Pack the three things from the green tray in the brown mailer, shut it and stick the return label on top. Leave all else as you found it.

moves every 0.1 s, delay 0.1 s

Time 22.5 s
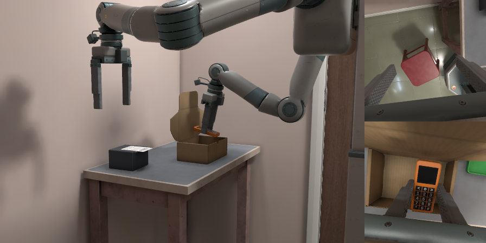C508 R525572694482598511549500587047e608543655 L446531561500600500548500588128e497476495

R501499500
hold
hold
hold
R500509501498500498500
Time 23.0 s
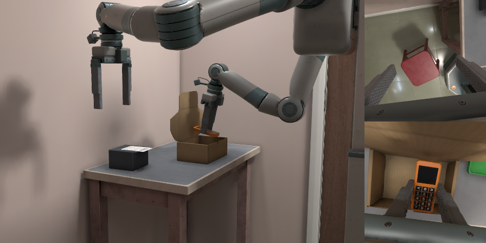C508 R525572694482598510549500587047e608543655 L447531561500600500548500588128e497476495

R500520502497500495500
R499535503495501492500
R499544502494501489500
R500546502493501488500
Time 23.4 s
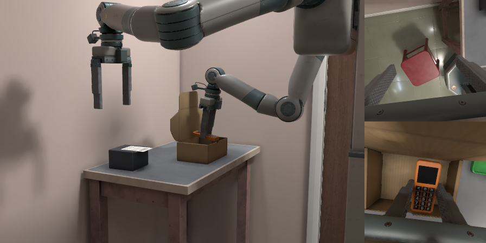C508 R525579694487599507550500587047e606542656 L447531561500600500548500588128e498476495

R501543500493500488500
R501534500
R502526500497500495500
R502519501
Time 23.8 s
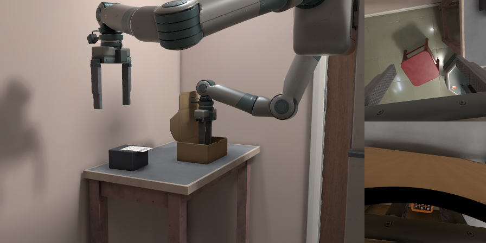C508 R524592694499600500550500587047e602540659 L446531562500600500548500588128e498476494

R502515501
R501510501
R501506500500500500510
R501502500500500500507
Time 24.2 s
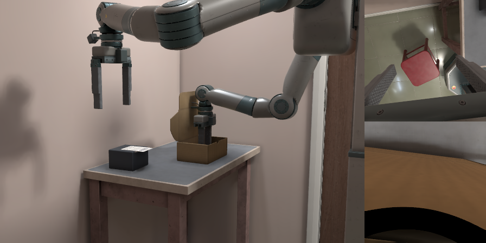C508 R525597695500600500550500587047e601540659 L447531561500600500548500588128e498476494

hold
hold
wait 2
R500489500502500504500 L508502509500501500494
R500478500505500509500 L516505519500501500482
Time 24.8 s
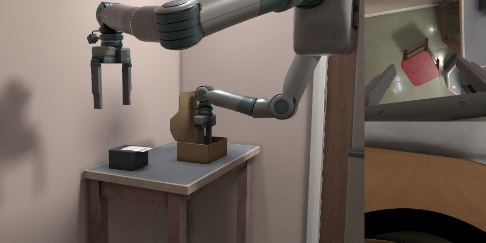C508 R524597694501600500550500587054e601540659 L447531561500600500548500588128e498476494

R499463500508500514500 L528511533500502500500
R499451500510500519500 L537514543500503500487
R499443502511502522500 L543517550500504500500
R502441507510505523500 L546519553500504500487
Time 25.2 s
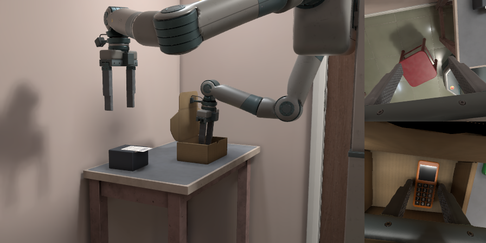C508 R524589695489599507550500587054e607542656 L453534569500600500549500587097e497480498

R509452521505514519500 L547520555500504500500
R517468537499524515497 L547520556500504500488e492516535
R524484550493532511500 L547520557500504500500e491514538
R528493557490537509500 L546519557500505500487
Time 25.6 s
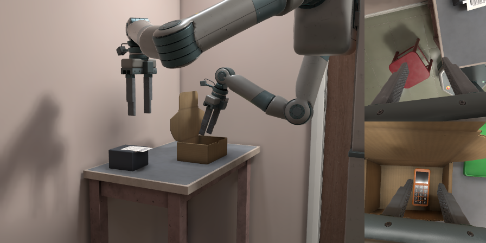C508 R525573699469594516559506581051e615545651 L466540585500600500553500585072e496488508

R530497560488539508500 L547520556500505500500
R531499561487539507500 L547519556500505500488e497521547
R528500560487539506500 L547519556501504500500e498520549
R523501559487539505500 L547519556501504500488e499518551
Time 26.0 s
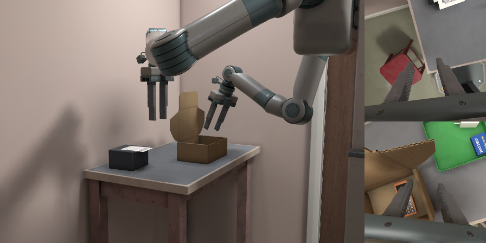C508 R534572717467593518584520550051e612544652 L480547603500600499557501582047e494493521

R514504558488540503500 L547519555501504500500e496511551
R505506557488540500500 L544518552500504500495e498509550
R494509555488540497500 L537515543500503500500
R485511554488539494500 L529511534
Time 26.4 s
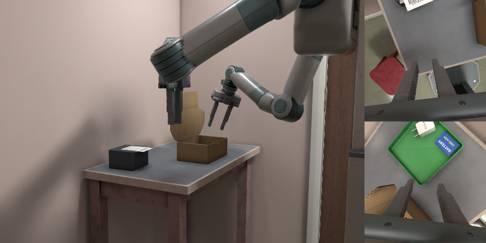C508 R539573735471594517596528508051e603541657 L494553620500600500560500580030e493497536

R478512552488539492500 L519507521
R475512550488538491500 L511503511501501500500
R473512548488538491500 L505501503
R474511547488537492500
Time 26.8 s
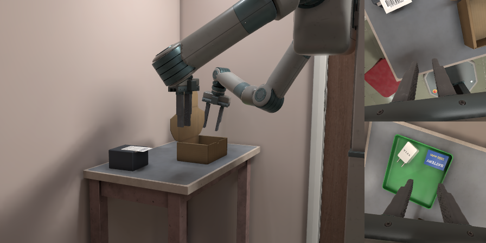C508 R533577752484598513592520465051e586531671 L501556628500600499562501579030e494500545

R476510543489534493500
R479508538491530493500
R484506529493523495500
R488503521495517496500
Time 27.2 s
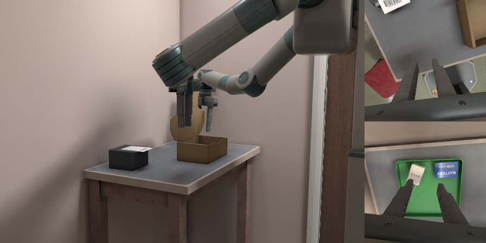C508 R525581765496600504573505432051e573515690 L501556629500600500562500578030e494500545

R493501512497510498500
R497499505
hold
hold
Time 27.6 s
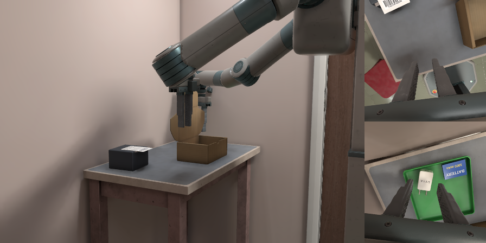C508 R522582771501600500562499421051e570506701 L501556629500600500562500578030e494500545

hold
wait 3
R501498498
L502498499
hold
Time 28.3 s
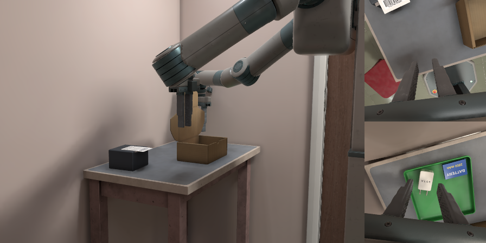C508 R522582771500600500562499421051e570506701 L501556629500600500562500578030e494500545

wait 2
R501499499
hold
R501500499
R501508499500501501500
R501516498501502501500
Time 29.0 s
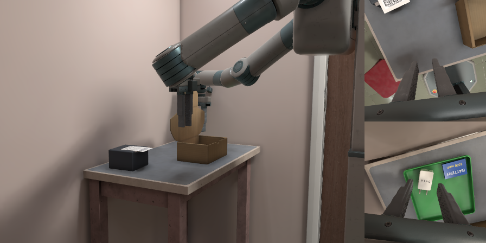C508 R522582771500600500562499421051e570506701 L502556629500600500562500578030e494500545

R502523498
R501524499
R501523499
R501521499
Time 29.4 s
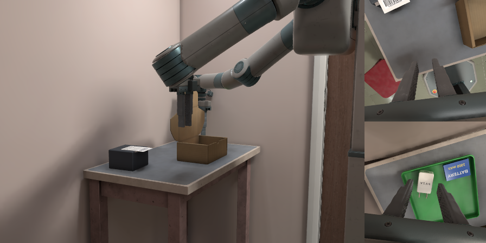C508 R522588771500600500560500420051e571507701 L502556629500600500562500578030e494500545

R501520499
R501518500
R501512499
hold
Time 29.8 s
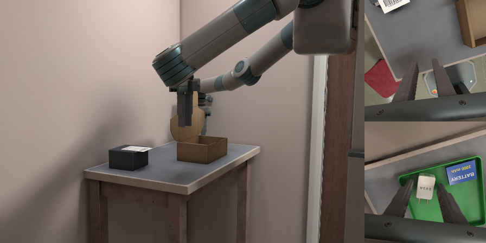C508 R522595771500600500560500420051e572506705 L502556629500600500562500578030e494500545

hold
R502500499
R502499499500501500478
hold
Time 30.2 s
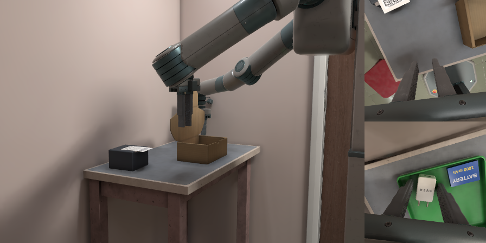C508 R522597771500600500560501420051e573505705 L502556629500600500562500578030e494500545

hold
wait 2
R501498499500499500495
hold
hold
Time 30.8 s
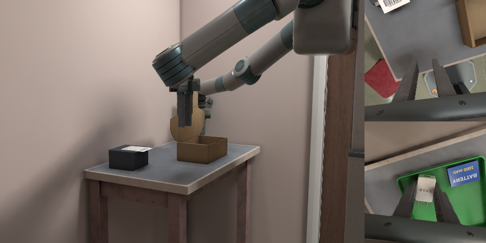C508 R522597771500600500560500420033e573505706 L502556629500600500562500578030e494500545

hold
hold
R502498498
hold
Re503500504
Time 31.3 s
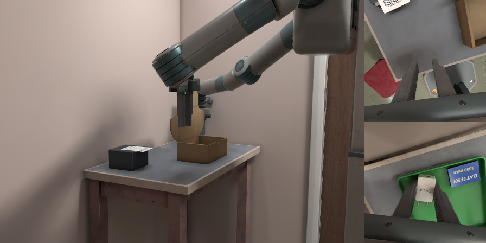C508 R522597771500600500560500420033e573505706 L502556629500600500562500578030e494500545

Re506501507
R502498499e509502510
Re510501512
Re510500512
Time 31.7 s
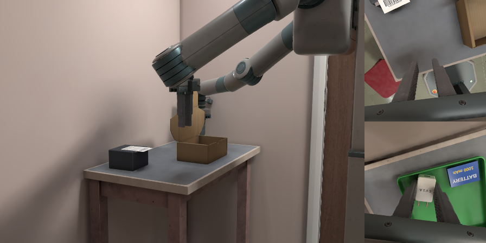C508 R522597771500600500560500420033e574506707 L502556629500600500562500578030e494500545

Re510499513
Re510498513
Re510498513
R501496499500500501500
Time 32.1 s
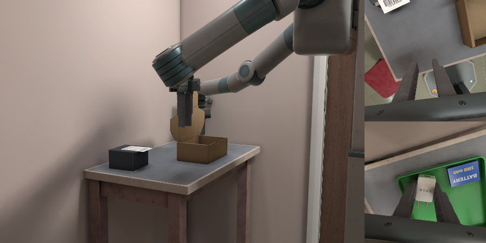C508 R522597771500600501560500420033e578508709 L502556629500600500562500578030e494500545

R500488500502501505500e517515499
R498476500504501509500e524528488
R497464500507500514500
R496454499509499517500 L501499499
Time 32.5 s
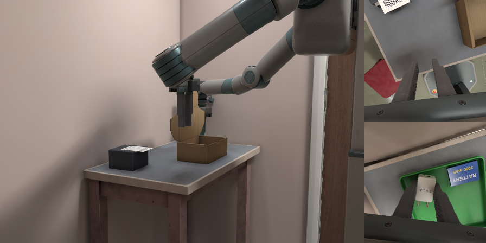C508 R521594771495600503559505420033e583512709 L502556629500600500562500578030e494500545

R501449494511499519500
R507447487511498519500
R517453475510497517500
R528464461508495512500
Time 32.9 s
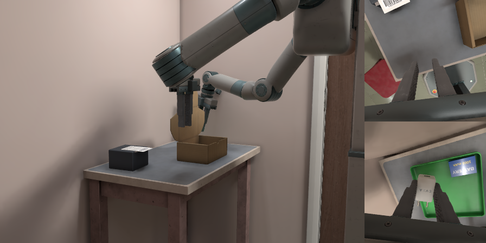C508 R521579769476596514558526422033e594525700 L502556629500600500562500578030e494500545

R539478449506493507500
R546488441505492502500e549533455
R547495436504492500500e549529455
R546498434503492499500e548524455
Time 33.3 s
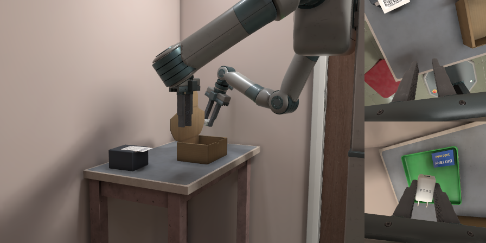C508 R532572755467592519560536429033e608538686 L502556629500600500562500578030e494500545

R540500431502492498500e544520453
R532500428502491498500
R520500425503491498500
R506501423503491498500
